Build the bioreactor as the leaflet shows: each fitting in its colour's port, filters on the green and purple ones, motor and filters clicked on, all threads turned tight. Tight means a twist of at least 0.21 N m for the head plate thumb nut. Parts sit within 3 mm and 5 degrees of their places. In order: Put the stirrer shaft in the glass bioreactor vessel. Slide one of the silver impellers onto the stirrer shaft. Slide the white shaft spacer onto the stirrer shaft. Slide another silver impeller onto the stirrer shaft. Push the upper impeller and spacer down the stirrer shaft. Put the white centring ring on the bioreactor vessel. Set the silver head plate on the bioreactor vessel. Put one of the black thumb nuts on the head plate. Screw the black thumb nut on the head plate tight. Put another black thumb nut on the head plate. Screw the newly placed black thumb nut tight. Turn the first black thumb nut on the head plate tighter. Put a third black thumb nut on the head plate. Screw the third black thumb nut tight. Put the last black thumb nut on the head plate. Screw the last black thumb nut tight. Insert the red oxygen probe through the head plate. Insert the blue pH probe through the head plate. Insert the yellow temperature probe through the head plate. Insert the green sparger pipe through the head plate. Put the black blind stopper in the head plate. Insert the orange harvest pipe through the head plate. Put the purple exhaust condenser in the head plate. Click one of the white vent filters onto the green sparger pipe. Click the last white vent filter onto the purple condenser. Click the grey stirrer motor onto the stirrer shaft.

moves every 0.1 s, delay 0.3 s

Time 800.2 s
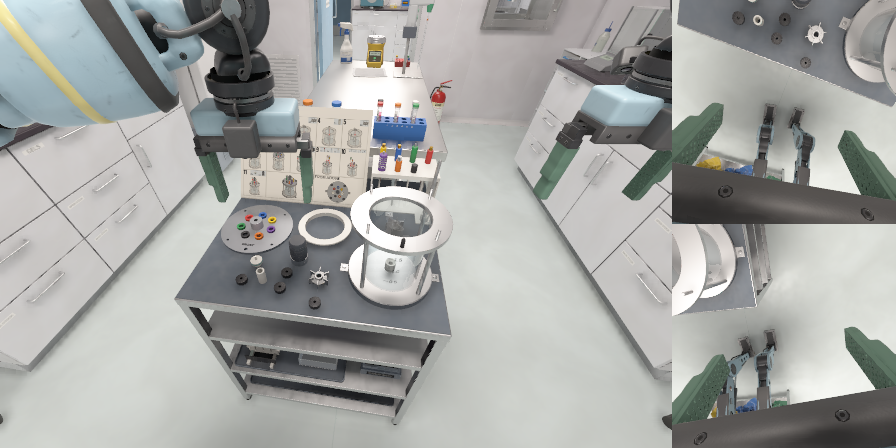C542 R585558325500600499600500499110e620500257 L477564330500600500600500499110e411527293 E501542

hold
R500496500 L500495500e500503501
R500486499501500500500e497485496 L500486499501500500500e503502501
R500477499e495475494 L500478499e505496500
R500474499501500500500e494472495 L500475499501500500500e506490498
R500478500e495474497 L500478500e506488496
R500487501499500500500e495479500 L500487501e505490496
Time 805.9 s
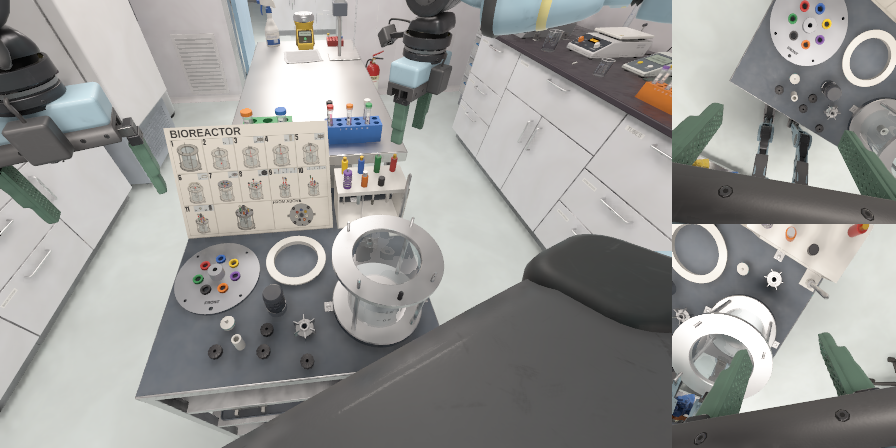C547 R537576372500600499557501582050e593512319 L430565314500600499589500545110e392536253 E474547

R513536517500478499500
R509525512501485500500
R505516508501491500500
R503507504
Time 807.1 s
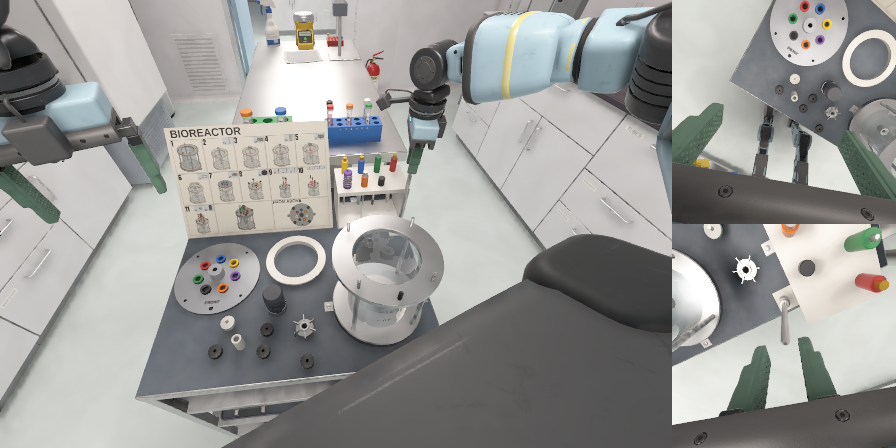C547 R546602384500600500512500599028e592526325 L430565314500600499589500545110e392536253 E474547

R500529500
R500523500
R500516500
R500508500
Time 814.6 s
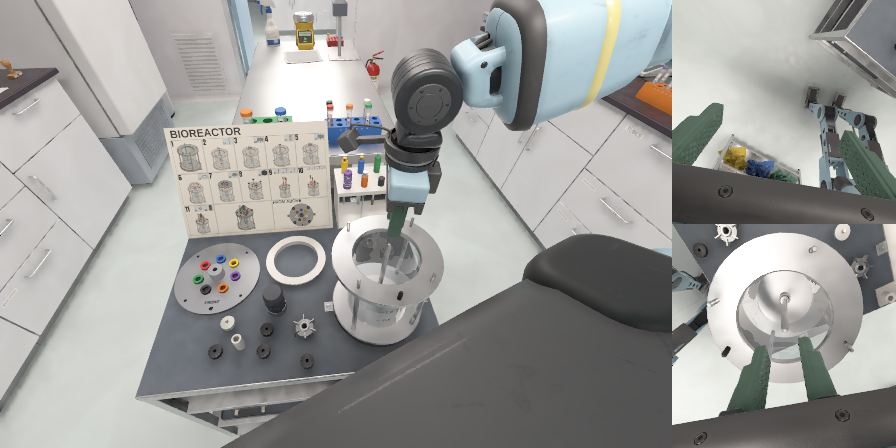C547 R526589327501600499512501599028e599511316 L385565235500600499589500545110e371542167 E474547

R504498504501504500500
R506497506501505500500
R509496508501506500500e507497494
R511495510502508500500e508495492
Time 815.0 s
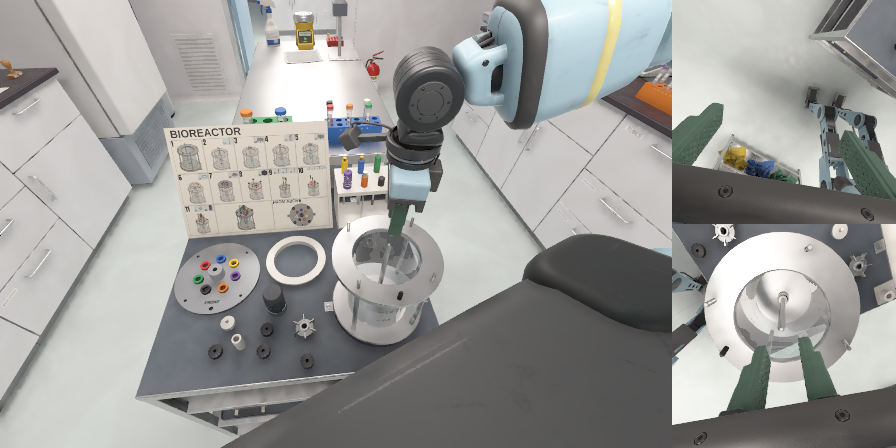C547 R527589328501600499514501599028e599511316 L385565235500600499589500545110e371542167 E474547

R513494511502509500500e510498492
R515493513502510501500e512499491
R516493514502512501500e513498490 L500500500
R518492514502513501500e514500490
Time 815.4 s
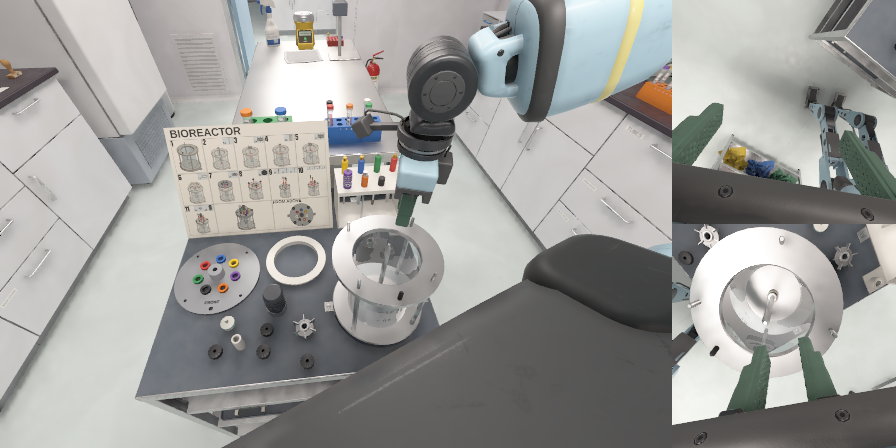C547 R531586332501600502525498597028e602510313 L385565235500600499589500545110e371542167 E474547

R521493514501514501500e516502489
R522493514501515502500e516501487
R523493514501517502500e517503487
R524492514501517503500e518505486
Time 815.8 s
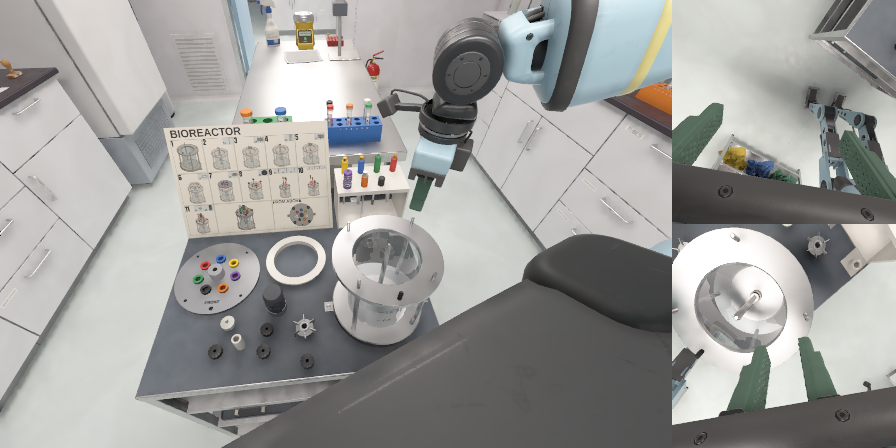C547 R539583338499600504542496591028e608510309 L385565235500600500589500545110e371543167 E474547

R526493513501518503500e519506485
R527495512501519504500e519509485
R526496511500519504500e518510486
R525498510499519505500e517513487
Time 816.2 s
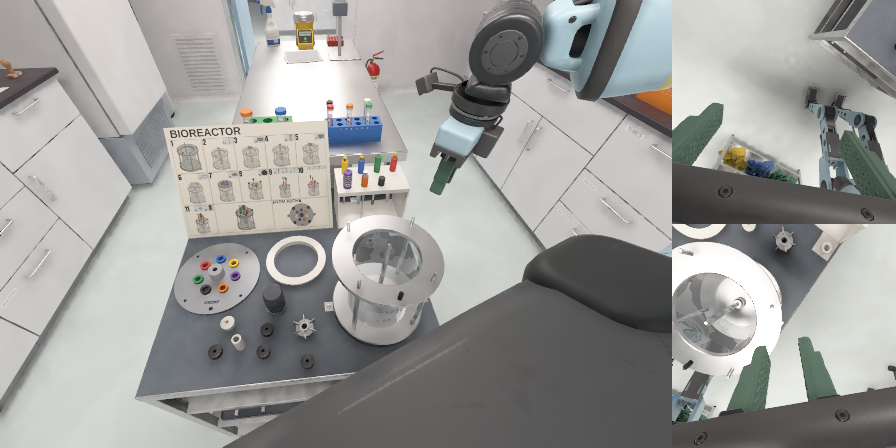C547 R549580344496600506564498577028e616511303 L385565235500600499589500545110e371542166 E474547

R524500509498519506500e517516488
R523502507497519506500e516517489
R522503507497519506500e515518489
R519506506496518507500e513520491
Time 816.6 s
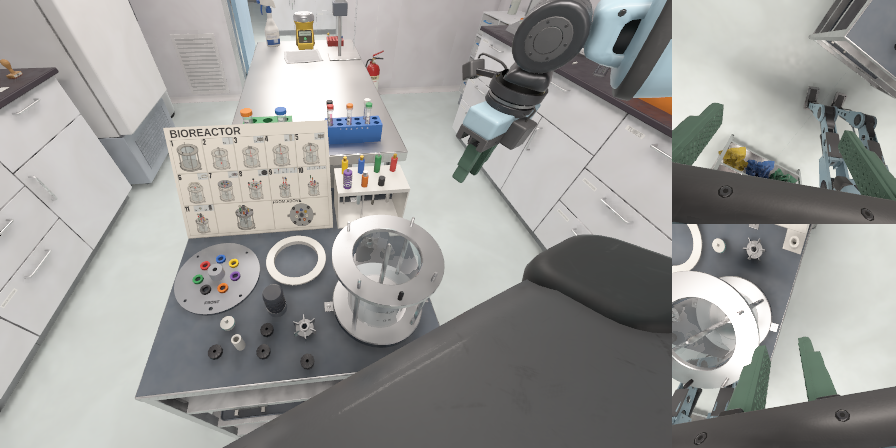C547 R561578348491599507583504555028e624516297 L385565235501600499589500545110e371542166 E474547

R516508505495518507500e512523493
R513510504495517507500e510523494
R509512504494516508500e508524496
R504513504493516508500e505526500
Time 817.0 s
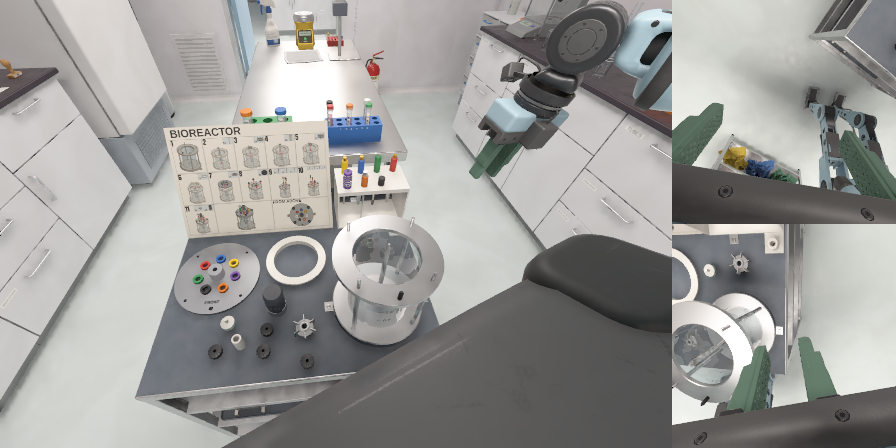C547 R569580352482598506594516529028e631525292 L385565235500600499589500545110e371543167 E474547

R500513504492515507500e502527504
R496515503492513507500e499528507
R492514504492512507500
R487513504491510506500
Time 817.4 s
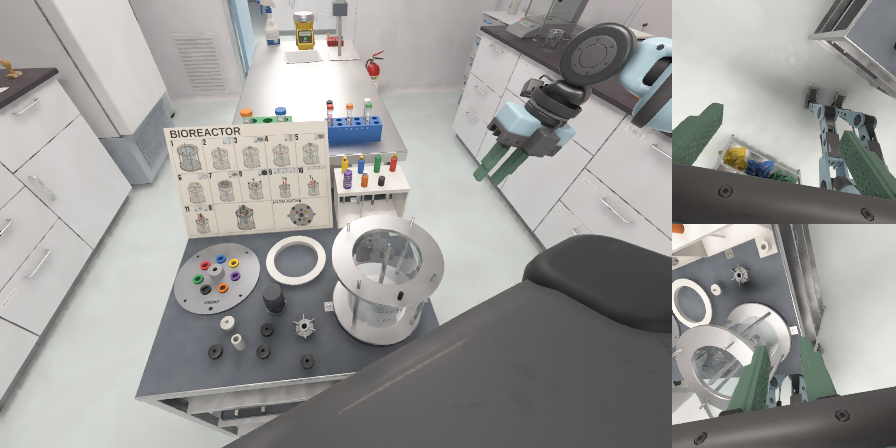C547 R573586353470595501595530500028e635539291 L385565235500600499589500545110e371542167 E474547

R484513504491509505500e491525515
R480511505492508504500e489520516
R477508505492507503500e487516517
R476507505492506502500e485513519
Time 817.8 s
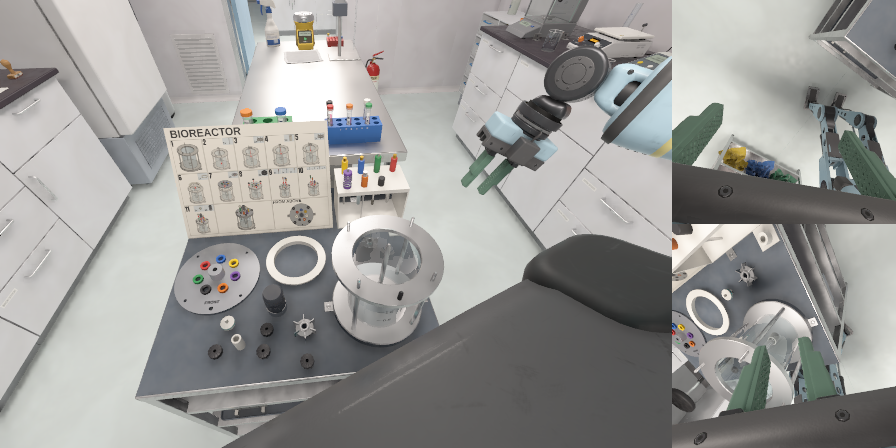C547 R568592355462592495591537482028e634548294 L385565235500600500589500545110e371542167 E474547

R474505505492505502500e484511519
R473503505492505501500e482508520
R473500505493504499500e481504520
R473499505495503497500e480501520
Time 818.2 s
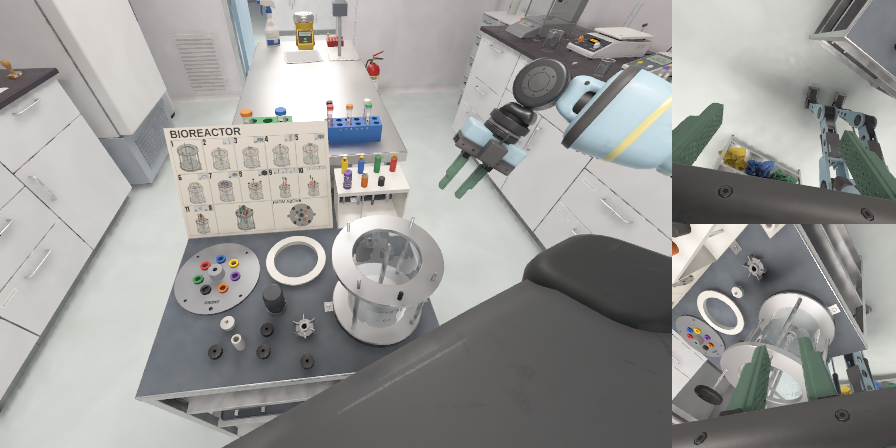C547 R557595357457589486587537467028e626556304 L385565235500600499589500545110e371542167 E474547

R473496505496503496500e479497520
R474493505496503496500e479493519
R476493505496503495500e479491518
R478491505498503494500e479489517
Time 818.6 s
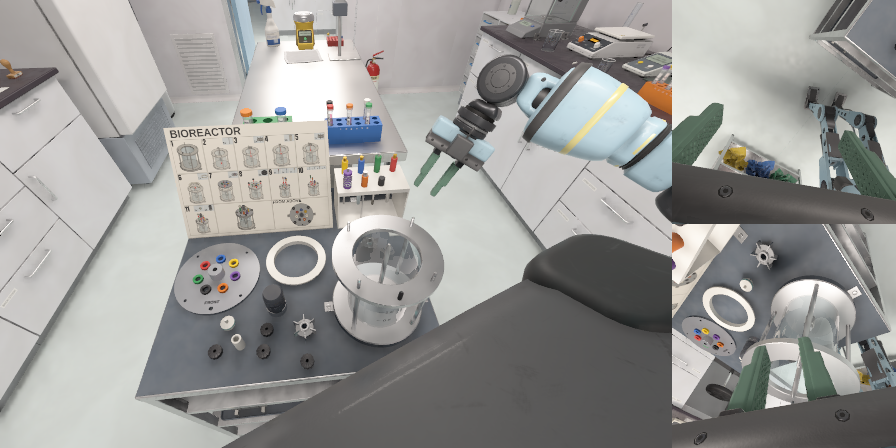C547 R547595360458589481586532460028e619558311 L385565235500600499589500545110e371543167 E474547

R479489505499503493500e479486516
R482488505500503493500e480484514
R484487506500503493500e481483512
R486486506501504493500e481481511
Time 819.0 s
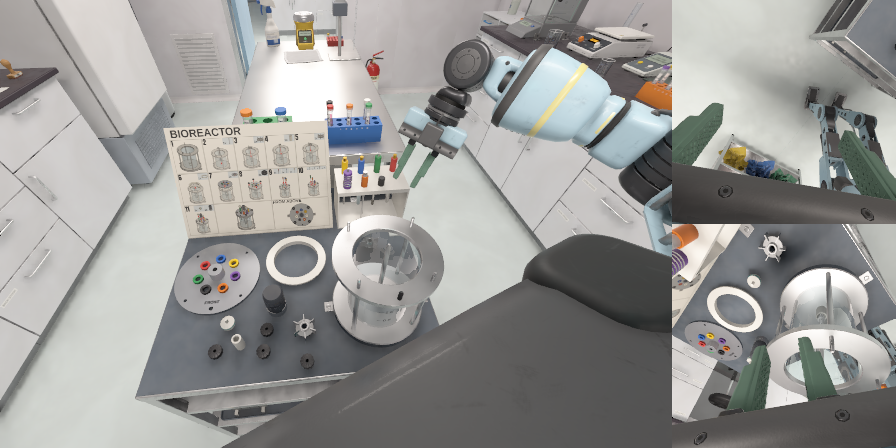C547 R536592362465591479586522454028e610554319 L385565235500600499589500545110e371542167 E474547

R488486506502504492500e482480509
R490484506503505492500e484479507
R492484506503505492500e485479505
R494484506503505493500e486480504
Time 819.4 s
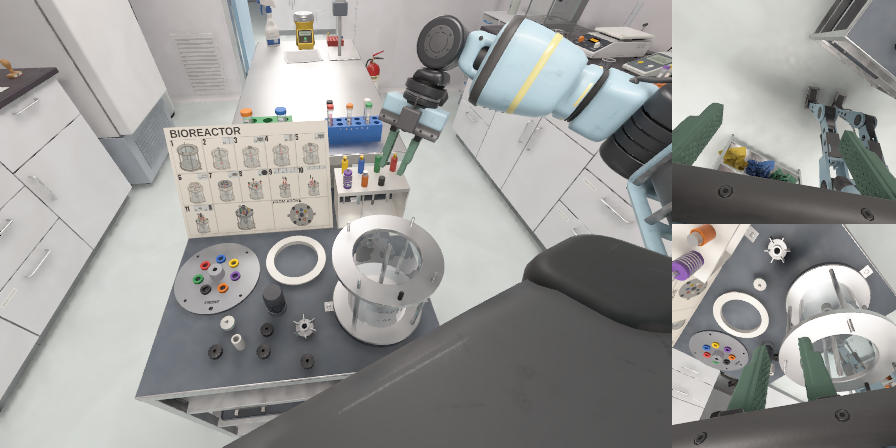C547 R530586364474595481585513450028e601546324 L385565235500600499589500545110e371542167 E474547

R495484507503505493500e487480502
R497486506503505493500e487481502
R498484506504504494500e489482501
R499486505504504495500e491483500
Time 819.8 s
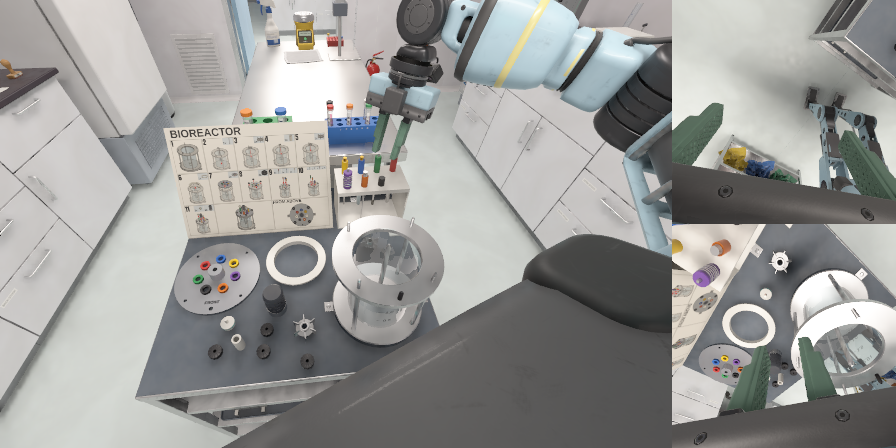C547 R526579367484598487582505444028e595537326 L385565235500600499589500545110e371542167 E474547

R500486505504504496500e493484499
R500487504503504496500e493486499
R500489504503504496500e494489499
R500490503503503497500e495490499
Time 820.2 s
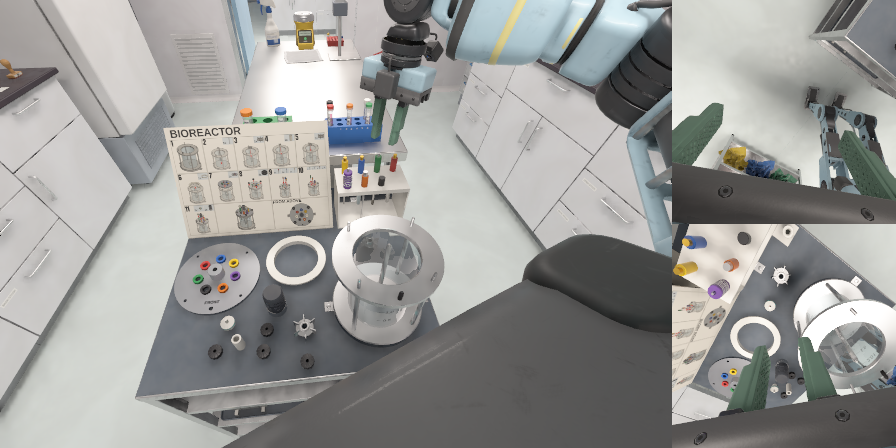C547 R526572369492599493579502438028e590529327 L385565235500600499589500545110e371542167 E474547

R501491503502503497500e496492499
R501494502502502498500e496494499
R500497501501501499500e498496499
R500497501501501499500
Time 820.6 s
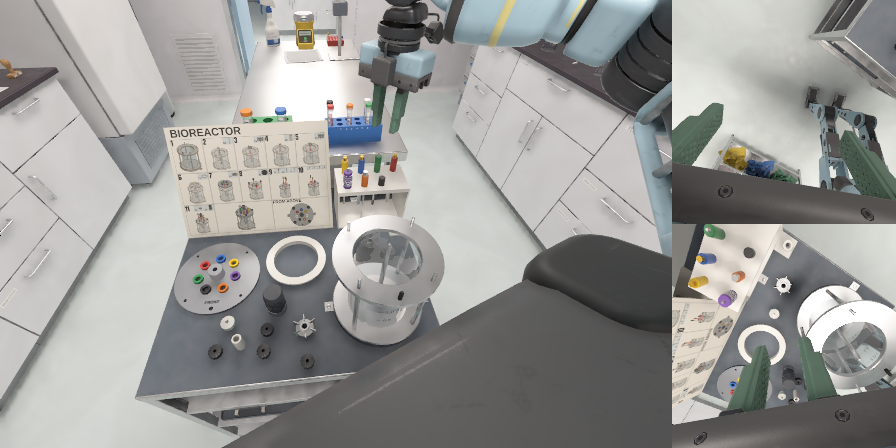C547 R526567371498600498575500434028e587523326 L385565235500600500589500545110e371542167 E474547

hold
hold
hold
R500512500
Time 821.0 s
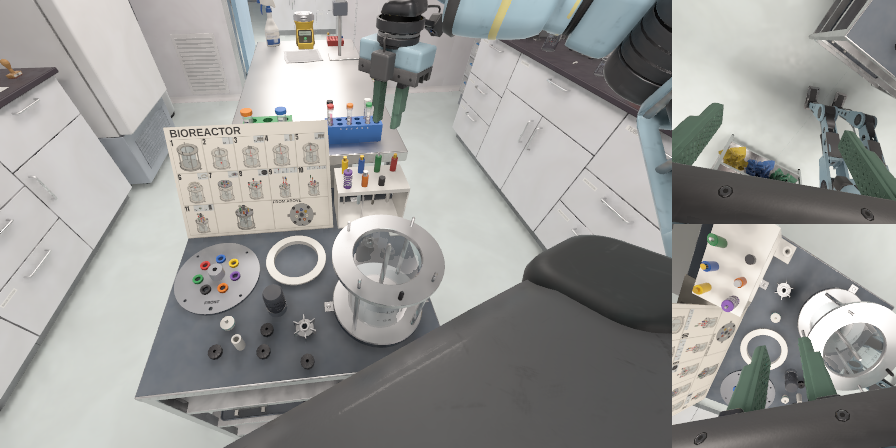C547 R526566371500600499574500433028e586521326 L385564235500600499589500545110e371542166 E474547

R500524500500500500536
R501537500
R500546500e505517503
R500553500e504518503
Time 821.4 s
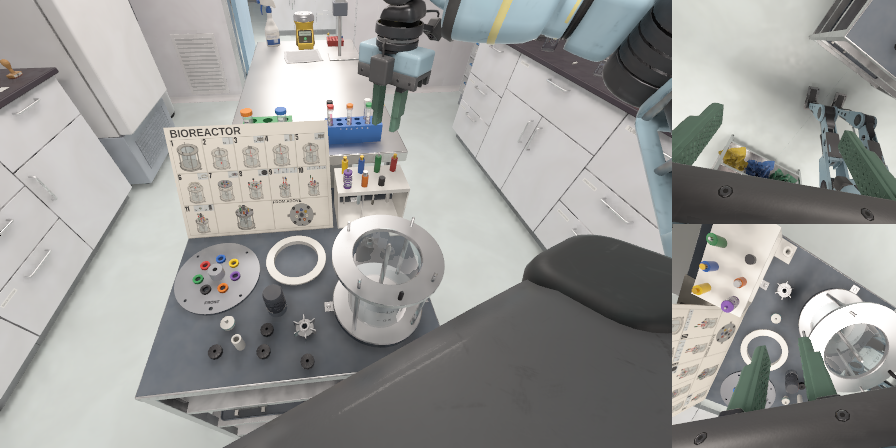C547 R526571371500600499574500433029e587524326 L385565235500600499589500545110e371542167 E474547

R500557500e502521504
R501560500e501523504
R500559500e498523504
R500558500e496523504
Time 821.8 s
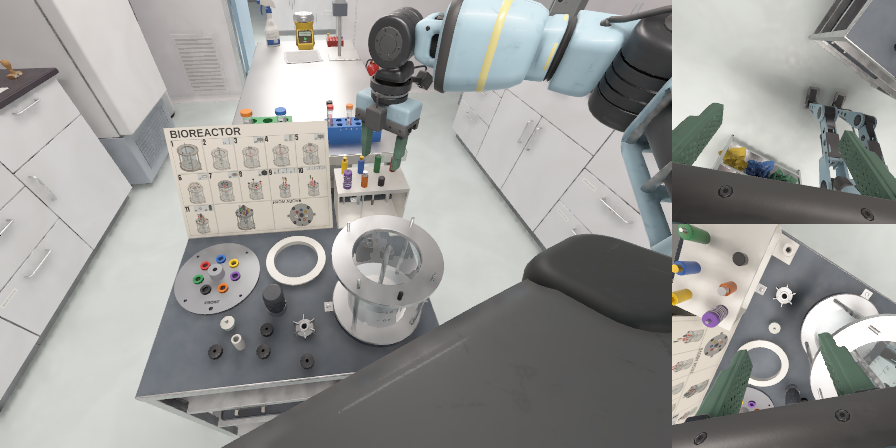C547 R526590372500600499574500432064e588530328 L385565235500600500589500545110e371542167 E474547

R500558500e494524504
R500558500e492526504
R500557500e489527504
R500551500e489524503
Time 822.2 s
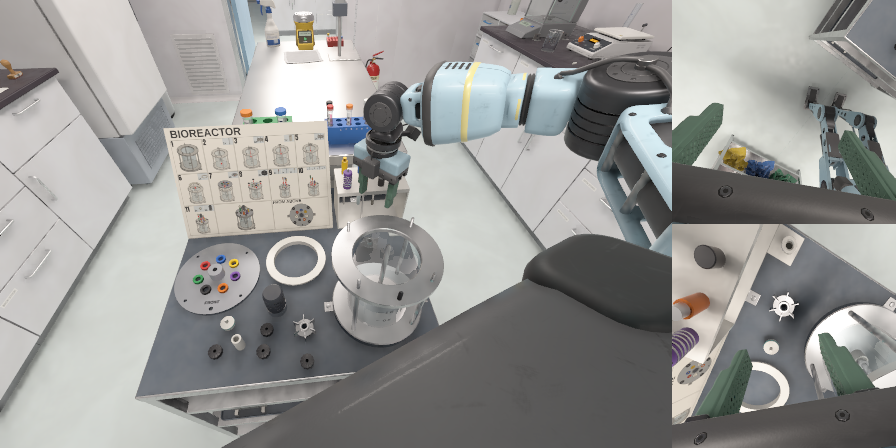C547 R526616372500600499574499432064e587540330 L385565235500600499589500545110e371542166 E474547

R500542500e490520502
R501529500e493514501
R500518500
R500508500
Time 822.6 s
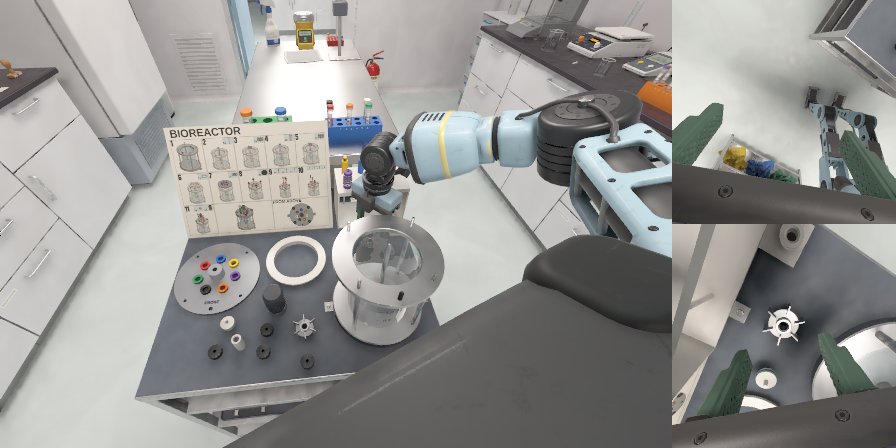C547 R526642372500600499573499432064e581553331 L385564235500600499589500545110e371542166 E474547

hold
hold
hold
hold
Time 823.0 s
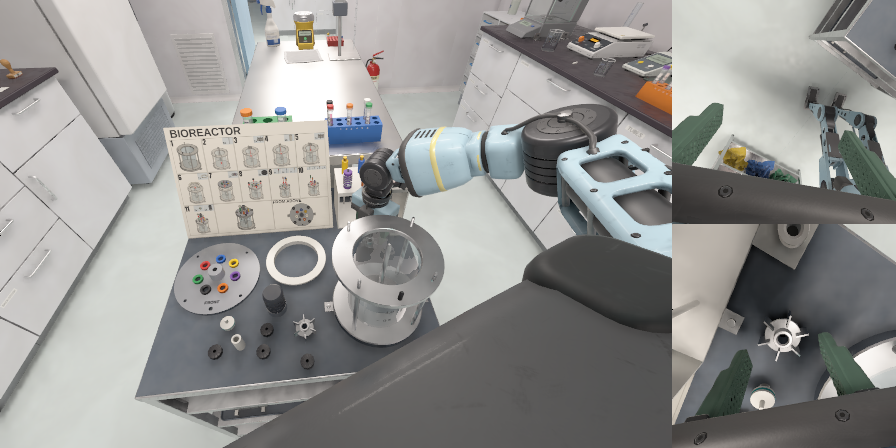C547 R527647372500600499573499432064e580556331 L385565235500600499589500545110e371542166 E474547

R500504501
R500510501
R500516501
R500519501
R500516500
R500511500
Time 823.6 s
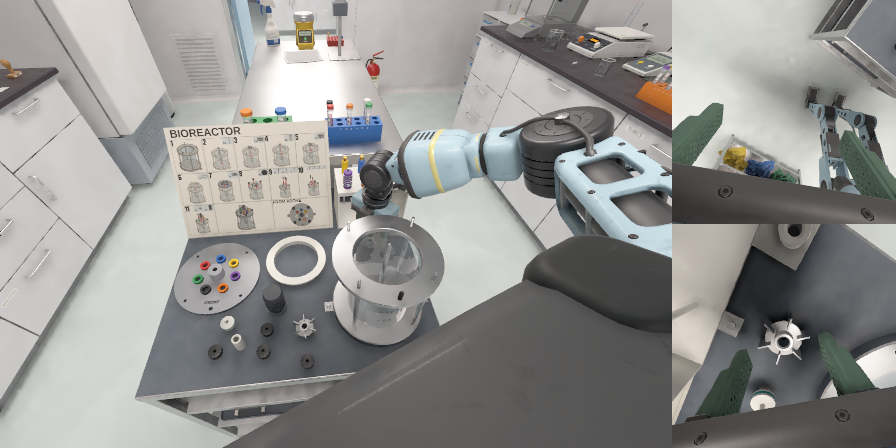C547 R527649372500600499573500432064e580557331 L385565235500600499589500545110e371542167 E474547

R500505500
R500503499
hold
hold
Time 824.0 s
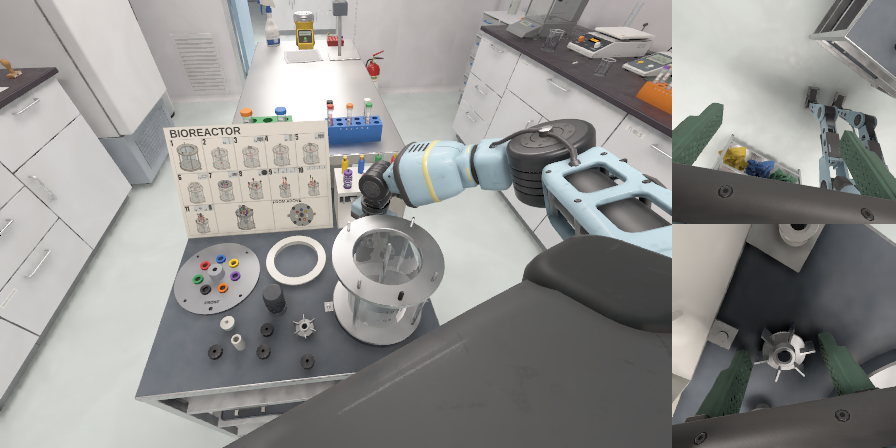C547 R527656372500600499573499432064e577561331 L385565235500600499589500545110e371542166 E474547

R500500501499500500476
hold
R500500500
hold
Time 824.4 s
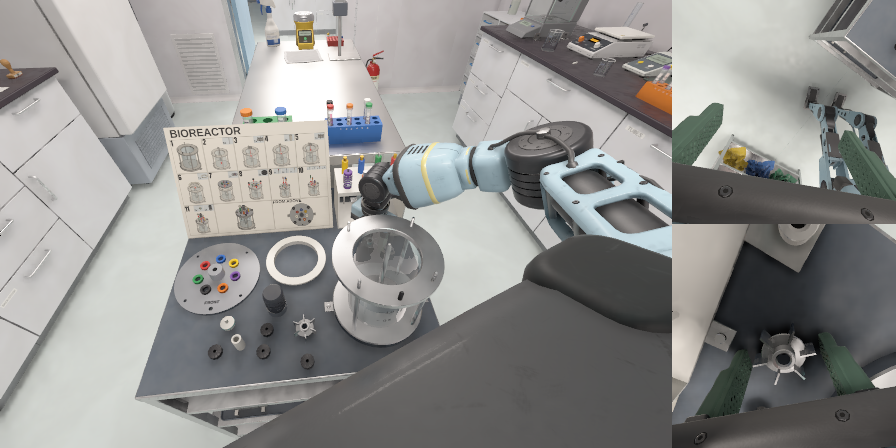C547 R527656372500600499573500432064e577561331 L385565235500600499589500545110e371542166 E474547

hold
hold
R500492500
R500482500
R500467500e510479500
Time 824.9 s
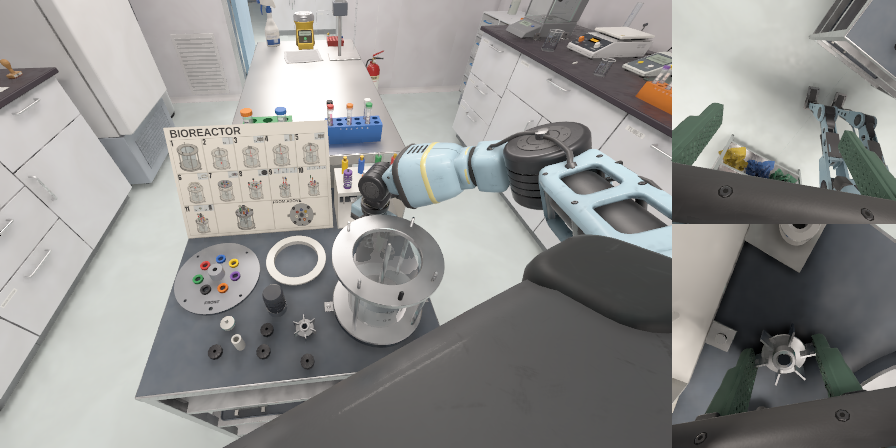C547 R527656372500600499573499432053e577562331 L385565235500600499589500545110e371542166 E474547

R500455498e513472500
R501446496500499500500e517470498
R501444493e518472496
R501441491e518472494
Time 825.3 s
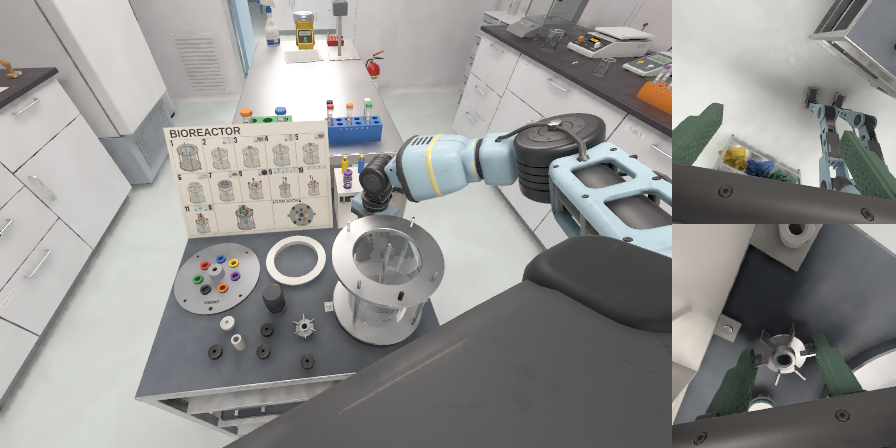C547 R527646372500600499573499432053e581553331 L385565235500600499589500545110e371542166 E474547

R502443487e517474493
R502444483500499500500e517474492
R503446478500498500500
R504450471499498500500
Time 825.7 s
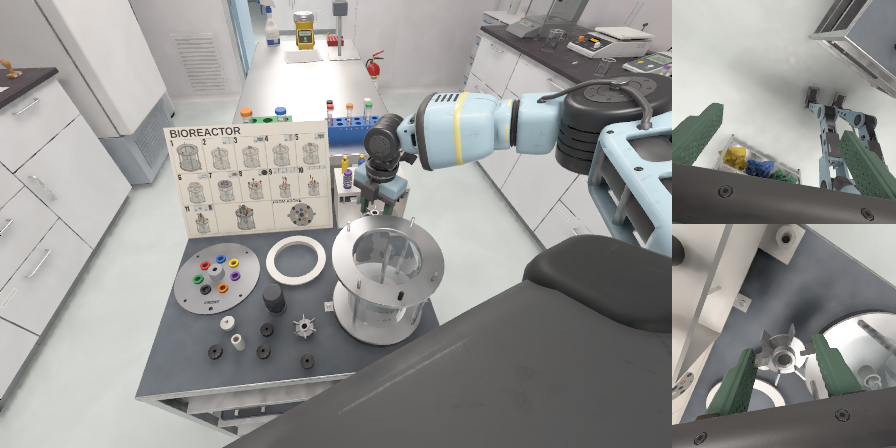C547 R527624369500600499574500433053e587544330 L385565235500600499589500545110e371542166 E474547

R504454465499497500500
R505465456500497500500
R507477451500497499500e521490487
R507495454499497499500
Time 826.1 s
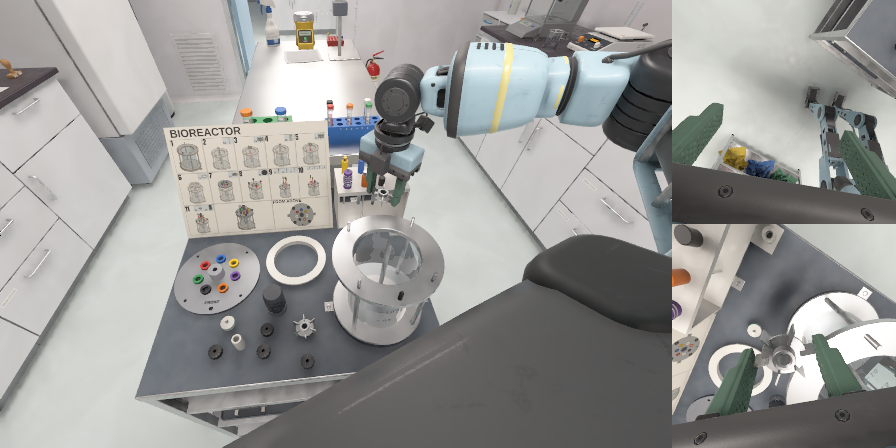C547 R528601359499600499576500435053e596534325 L385565235500600499589500545110e371542166 E474547

R505510463499497500500
R502516478
R501514491
R500508497
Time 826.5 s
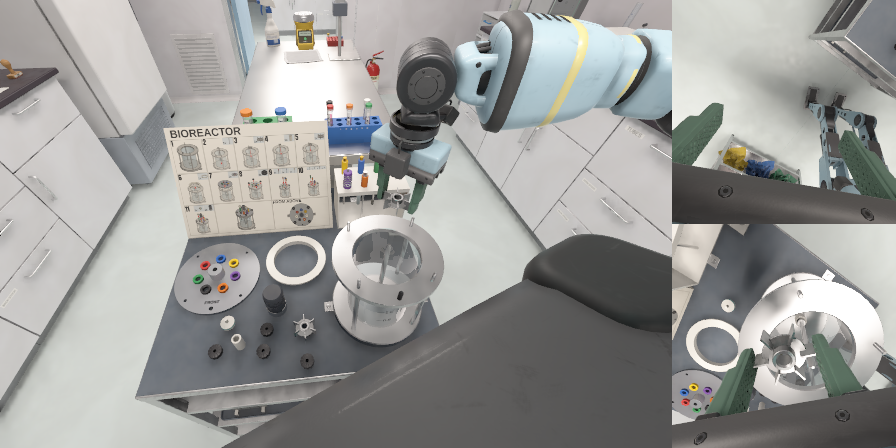C547 R531591340500600500579500439053e604531321 L385565235500600500589500545110e371542167 E474547

R500503499
hold
hold
R497501496
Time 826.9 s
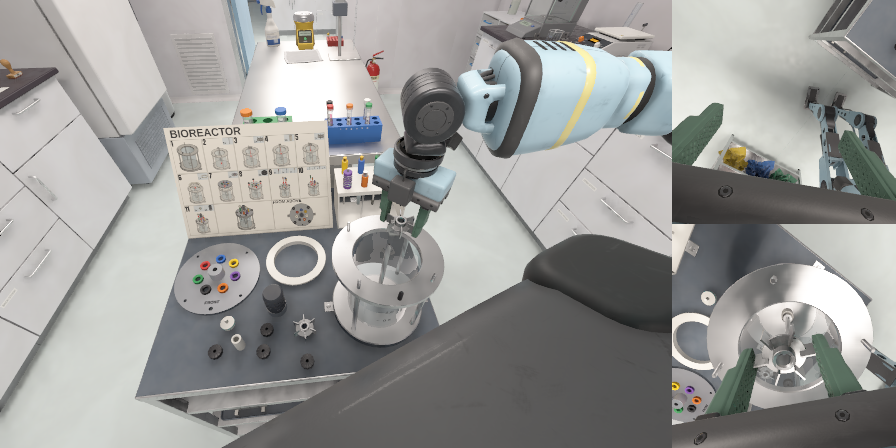C547 R532596334500600499580499440053e606533320 L385565235500600499589500545110e371542166 E474547

R493503492
R490504487499500500500
R489506485
R492507489
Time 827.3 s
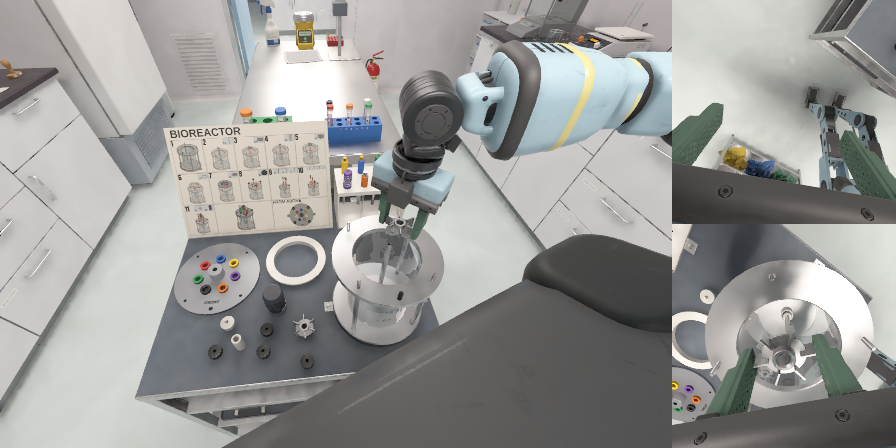C547 R531597332500600499580499440053e606533320 L385565235500600499589500545110e371542166 E474547

R497508496
R499510499
R500511500e499501501
R500512500e499500501
